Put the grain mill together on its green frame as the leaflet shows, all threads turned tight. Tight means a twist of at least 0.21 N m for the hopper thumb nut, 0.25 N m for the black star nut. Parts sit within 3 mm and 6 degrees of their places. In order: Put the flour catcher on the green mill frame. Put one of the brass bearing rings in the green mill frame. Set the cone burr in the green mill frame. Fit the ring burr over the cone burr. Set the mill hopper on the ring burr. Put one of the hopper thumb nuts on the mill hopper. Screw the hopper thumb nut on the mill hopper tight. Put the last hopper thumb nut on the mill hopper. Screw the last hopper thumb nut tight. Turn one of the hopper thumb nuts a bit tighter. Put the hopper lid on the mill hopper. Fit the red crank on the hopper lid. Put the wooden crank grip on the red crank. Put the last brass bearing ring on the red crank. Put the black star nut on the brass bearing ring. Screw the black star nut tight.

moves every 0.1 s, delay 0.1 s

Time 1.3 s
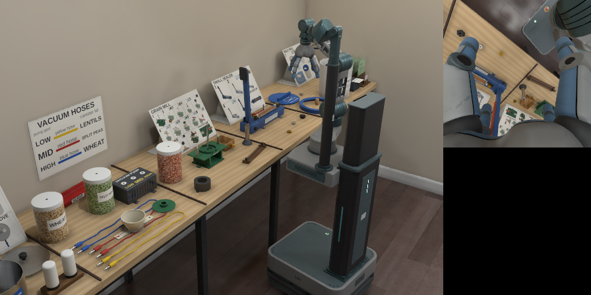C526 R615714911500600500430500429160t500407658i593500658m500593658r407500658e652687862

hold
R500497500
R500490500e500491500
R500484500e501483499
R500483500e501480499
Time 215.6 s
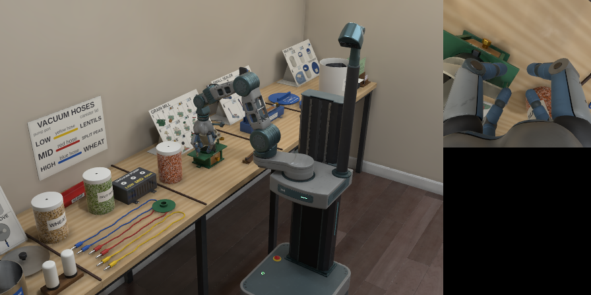C526 R473784817500600500421500439054t500463658i537500657m500537658r472500654e525686781

R503501484r490500503
R515499495r498500500
R519500506e514496504
R513500509r502500499
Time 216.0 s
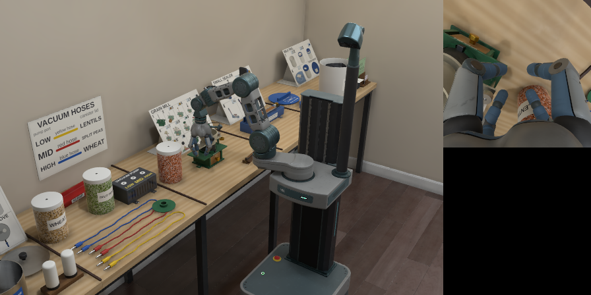C526 R475785813500600500421500438054t500463658i537500657m500537658r461500658e529685779

hold
Rr501500500
hold
hold
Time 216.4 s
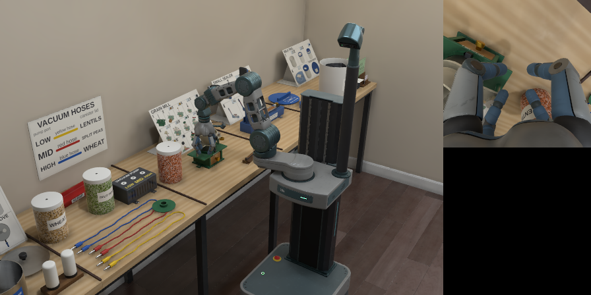C526 R477785814500600499421500438054t500463658i537500657m500537658r463500657e530685780

R500486500500501500500t500505500i495500500m500494500r505500500
R497474502501504499500
R488476510505514497500t500505500i495500500r505500500
R478489517509524495500t500503499i496500499m500496499r504500499
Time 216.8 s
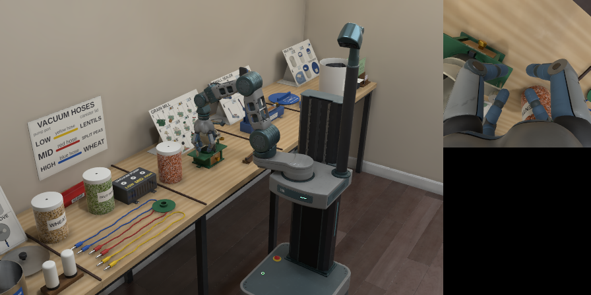C526 R476778816501600501418501442046t500467658i533500657m500532658r467500657e530685778

R472499520512529494500t500506498i491500497m500491497r509500497
R474503519513528495500t500501500i499500500m500500499r501500500
R482510515510521497500t500499501i502500501m500502501
R491517511507513498500
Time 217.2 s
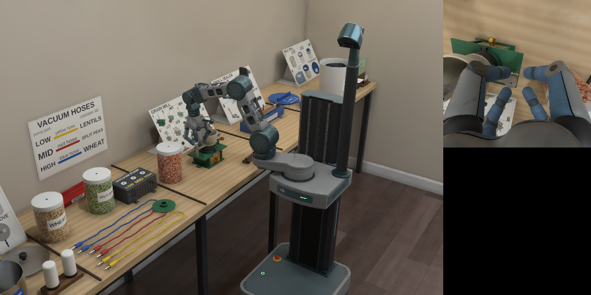C526 R466777824511598514403514478037t500471657i528500656m500528656r472500656e515692779

R497518508504506499500
R500516504502499500500t500501500i499500500m500499500
R503510501501484501500i499500500m500499500r501500500
R504503499500471501500
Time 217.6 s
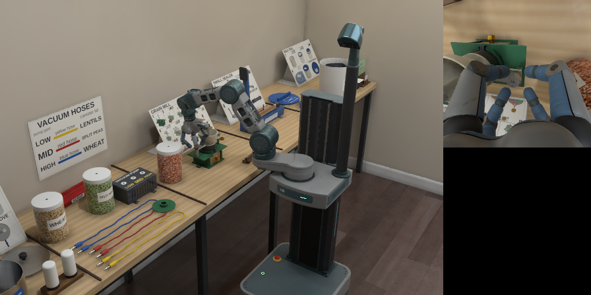C526 R465784827513598518403516484041t500470658i530500657m500530658r470500657e513693780

R503499499500477500500
hold
hold
hold
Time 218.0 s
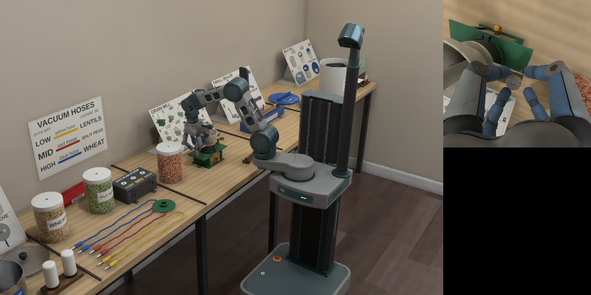C526 R465785827508598521410516459040t500471657i530500657m500530658r471500657e516691779

hold
Rt500505500i496500500m500495500r504500500
hold
Rt500505500i495500500m500495500r504500500
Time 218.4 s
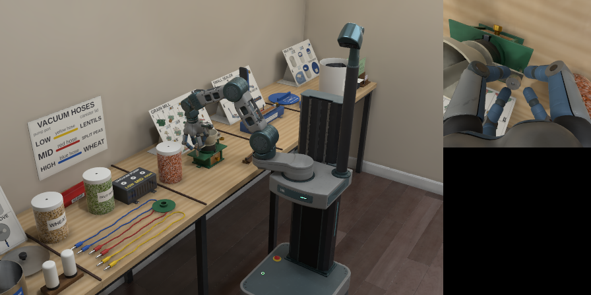C526 R465785827508598521410516460036t500473658i528500657m500528658r472500657e516691779

Rt500499500i495500500m500495500r504500500
Rt500499500i495500500m500495500r499500500
Ri495500500m500495500
R500500499i495500500m500495500
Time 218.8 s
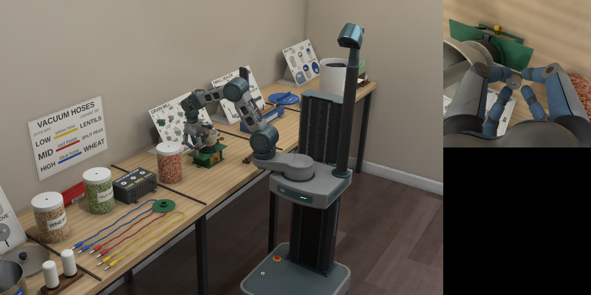C526 R465784827508598521410516460030t500473658i523500657m500522658r474500658e516691779

Ri495500500m500495500
Ri495500500m500495500
Ri495500500m500495500
Ri495500500m500494500
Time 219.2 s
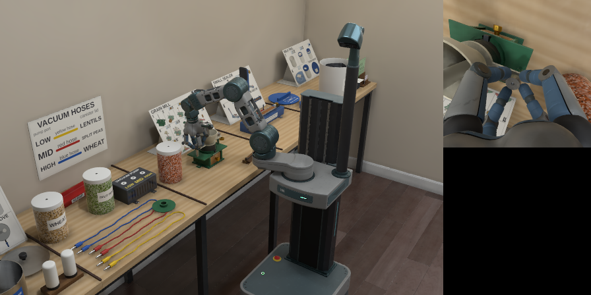C526 R465785826508598521410516460024t500473658i517500657m500517658r472500657e516691779

Rt500505498i495500497m500494497r505500498
Rt500513494i484500490m500483489r518500492
Rt500521490i474500482m500473481r528500485
R499499501500506500500t500520490i474500482m500473481r528500485
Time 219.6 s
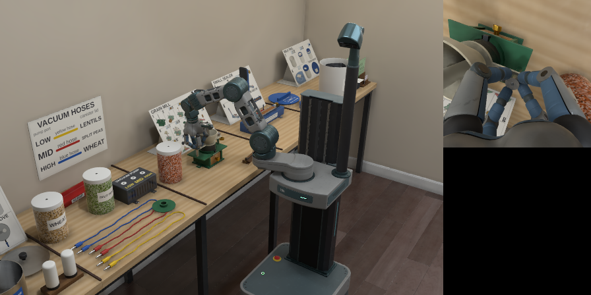C526 R465785826508598521410516460019t500475657i514500656m500513657r475500656e515691779

R499499501500516500500t500518491i476500485m500475484r526500487
R498499502500524500500t500520490i474500483m500473482r529500484
R498498502500527500500t500522488i472500481m500470479r532500481
R499498502500527500500t500524487i471500479m500469477r534500480
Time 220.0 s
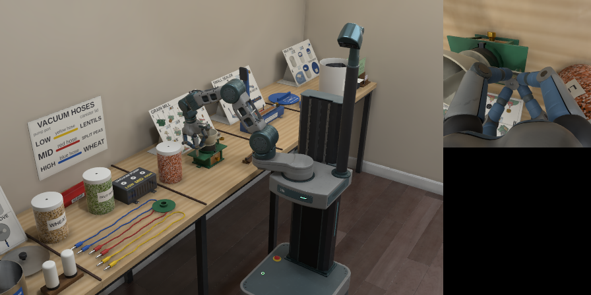C526 R465785826513598517402516487018t500475657i512500655m500512656r475500656e511694780

R499498503501527500500
R500498502501522500500i472500480
hold
R501498501500504500500
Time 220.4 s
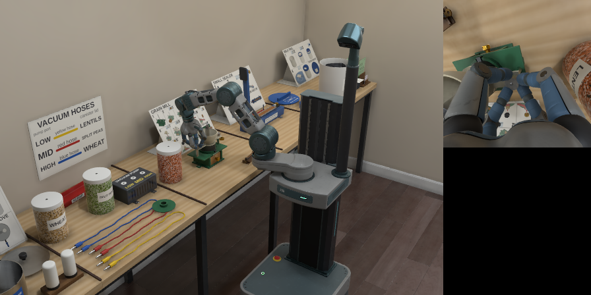C526 R464785827518598513402516516017t500476657i512500655m500512656r475500656e508697782

R501498501500501500500
hold
Rt500518491i478499486m499476484r527499485
Rt500506497i492500496m500492495r509500496
Rt500499500i501500500m500501500r499500500
Rt500497500i503500500m500503500r497500500
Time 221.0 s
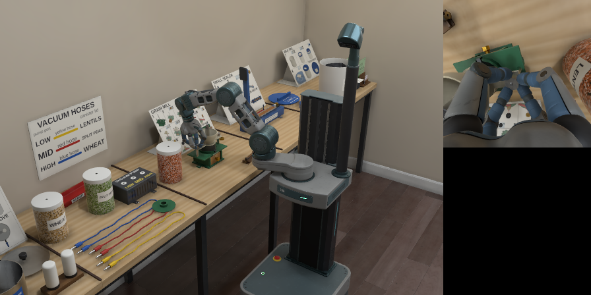C526 R464785827518598513403516516020t500474657i513500656m500513656r474500657e508697782

Rt500496500i505500500m500505500r495500500
Rt500494500i514500500m500515500r494500500
R501500500i516500501m500517501r496500501
Rt500500501i512500501m500511501r501500501
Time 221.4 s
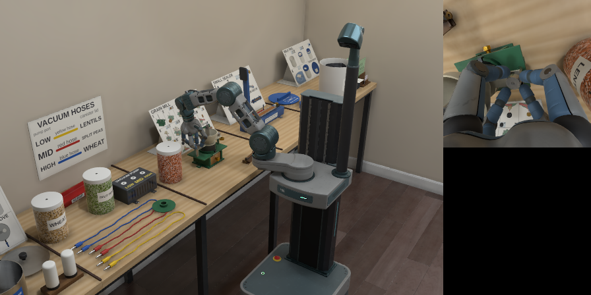C526 R464784827518598513403516517038t500468657i525500656m500525657r468500657e508697782

R500500499500497500500i505500501
R501500498500484500500
R502500498500469500500r501500500
R503499498500461500500
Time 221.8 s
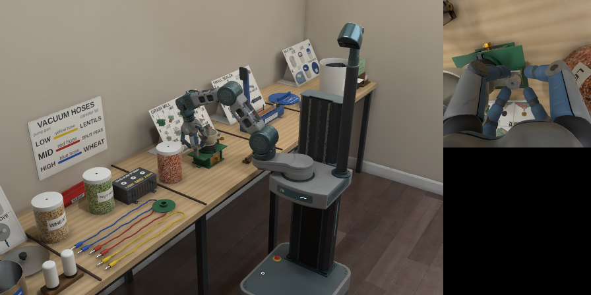C526 R465785827515598517401516494041t500470658i530500657m500530657r471500658e510695781

R504499498500462500500t500506499i496500500m500495500r505500500
R502500498500476500500t500506500
R501500499500491500500t500505500i496500500m500495500r505500500
Rt500505500i496500500m500495500r500500499
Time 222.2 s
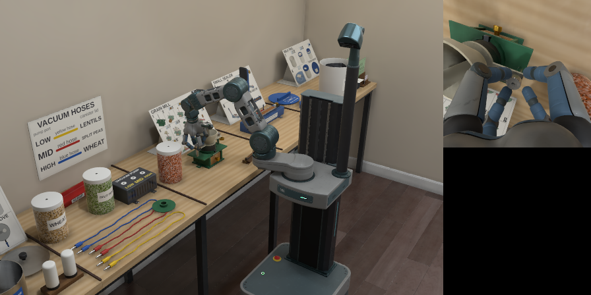C526 R465784827508598521410516459031t500475658i527500657m500526657r473500658e515691779

Rt500500499i496500500m500495500r500500499
Ri496500500m500495500
Ri496500500m500495500
Ri496500500m500495500
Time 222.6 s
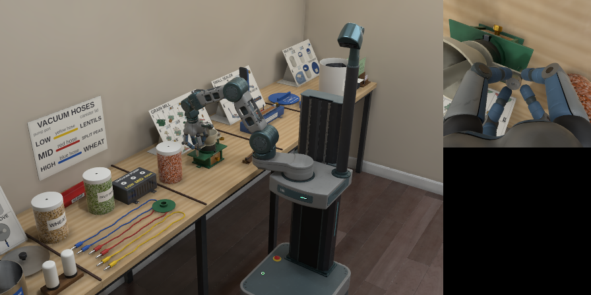C526 R465785827508598521410516459027t500474657i522500657m500520657r472500657e515691779

Ri496500500m500495500
Rt500499500i496500500m500495500
Ri496500500m500499500
Ri496500500m500501499
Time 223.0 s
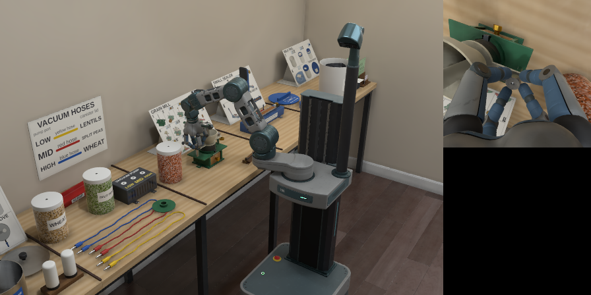C526 R465785826508598521410516459024t500473657i518500657m500517658r472500657e515691779

Ri496500500
Ri496500500
Rt500503499i495500498m500494498r506500498
Rt500511496i484500491m500483492r517500493
Rt500517492i475500484m500475485r526500487
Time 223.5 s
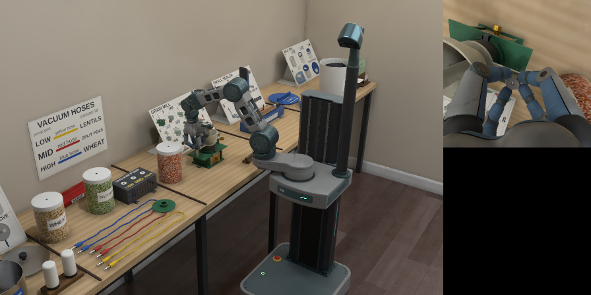C526 R465785826508598521410516459021t500475657i514500657m500515656r474500657e515691779

Rr526500487
R500499501500502500500t500516492i476500484m500477485r527500486
R499499501500511500500t500518491i474500482m500474483r530500483
R498499502500521500500t500521489i471500479m500471480r533500480
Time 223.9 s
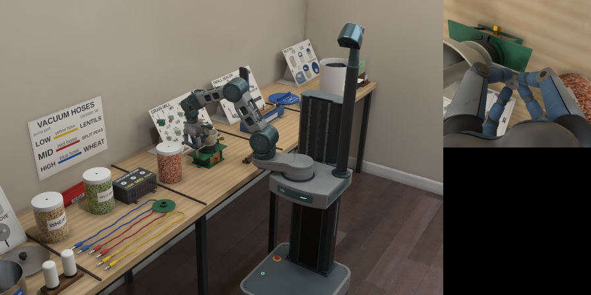C526 R465785826509598520408516465018t500476656i513500656m500513656r475500657e514692779

R498499502500526500500t500522488i469500478m500470479r534500479
R498499502501528500500i470500478
R499499502501528500500
R499499502500526500500
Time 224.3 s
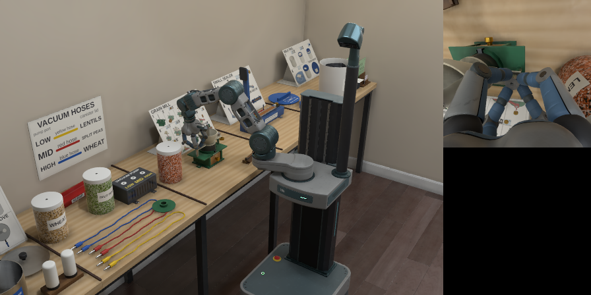C526 R464785827516598515401516502018t500476656i512500656m500513655r475500657e509696781

R500499502500516500500
hold
R501499501501502500500
hold
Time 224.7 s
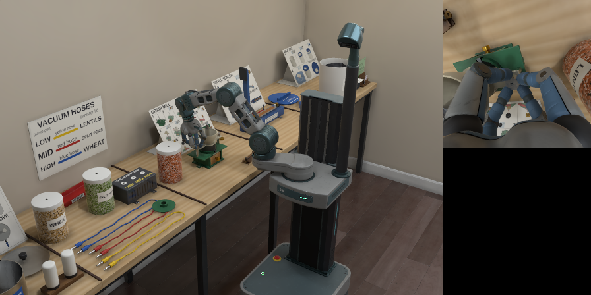C526 R464785827518598513403516516018t500476656i512500656m500513655r475500657e508697782

hold
R500500500500500500500
hold
Ri471499479r534499479
hold
Ri471499479r535499478
Ri471499479r535499478
Ri471499479r535499478
Ri471499479r535499478
Rt500516492i479499486m500479486r525499486
Rt500505498i494500497m500494497r508500497
Rt500499500i501500500m500501500r499500500
Rt500497500i503500500m500503500r497500500
Rt500495500i506500500m500506500r495500500
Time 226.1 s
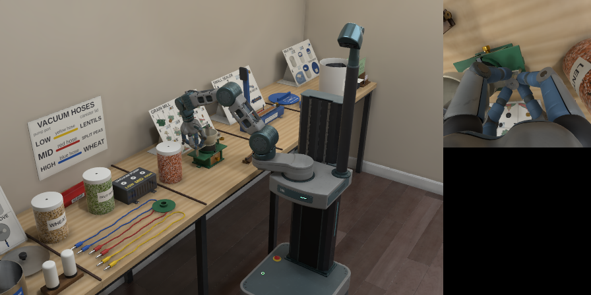C526 R464785827518598513403515516022t500473657i515500657m500515656r473500657e508698782

Rt500494500i515500500m500515501r494500500
Ri514500501m500515501
Rt500501501i510500501m500510501r501500500
R500500499500496500500
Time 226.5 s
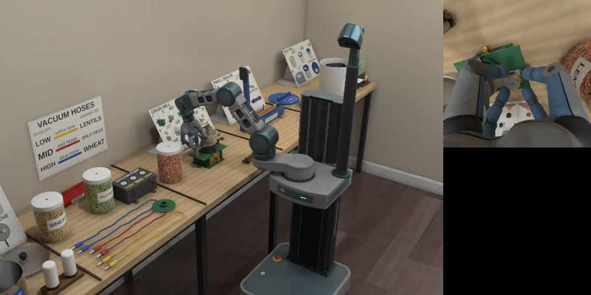C526 R464785827518598513403516517042t500468657i528500657m500529657r468500657e508698782

R502499499500482500500
R503498498500468500500
R504498498500461500500
R503500498500463500500t500505500i495500500m500496500r504500500
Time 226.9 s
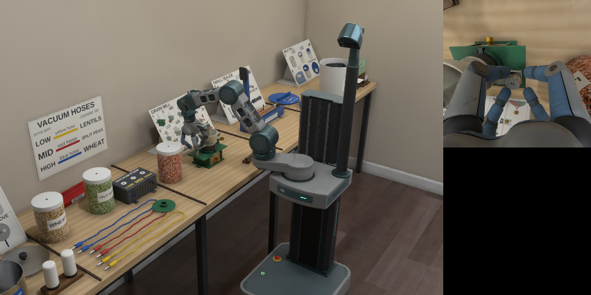C526 R465784827512598519404516478039t500471658i529500657m500529657r470500657e512693780

R502500499500478500500
R501499499500492500500t500505500r504500500
Rt500500499i495500500m500496500r499500500
Ri495500500
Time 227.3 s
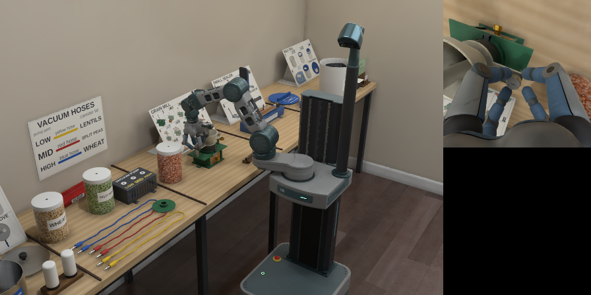C526 R465784827508598521410516459032t500474658i524500657m500525657r472500658e515691779

Rt500499500m500496501
R500500500i495500500m500496500
Ri495500500m500496500
Ri495500500m500495500
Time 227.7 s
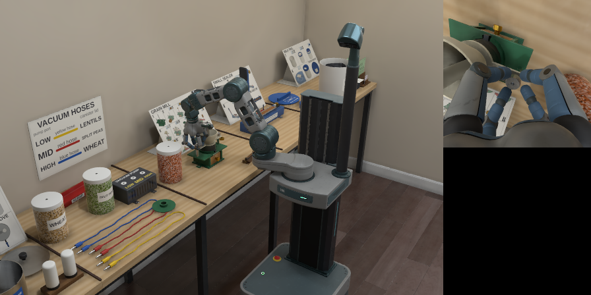C526 R465784826508598521410516459029t500473658i518500657m500521657r471500657e515691779

Ri495500500m500496500
Ri495500500m500496500
Ri500500499m500495500
Ri501500499m500495500
Rt500506497i491500495m500493496r508500497
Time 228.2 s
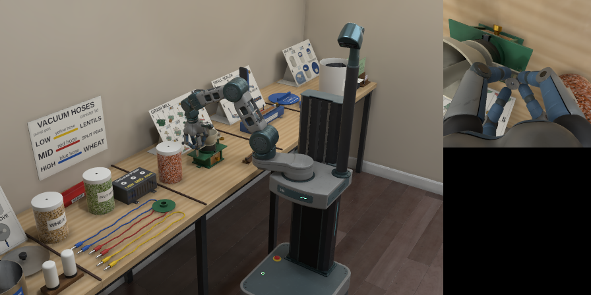C526 R465784826508598521410516459024t500473658i516500657m500516658r471500657e515691779

Rt500515493i478500488m500481488r520500491
Rt500519491i473500484m500475483r526500487
R500499501500503500500i475500485m500476485
R499499501500512500500t500518491i474500484m500475484r526500487
R498499502500522500500t500520490i471500481m500472481r529500484
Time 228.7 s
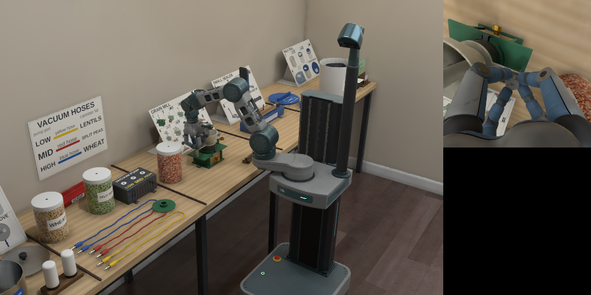C526 R465785826508598520409516462020t500475657i513500656m500514656r474500656e514692779

R498499502501527500500t500523488i468500477m500470478r532500481
R498499502501528500500t500524487i466500476m500468477r534500480
R498499503501528500500
R498499503500526500500i467500476
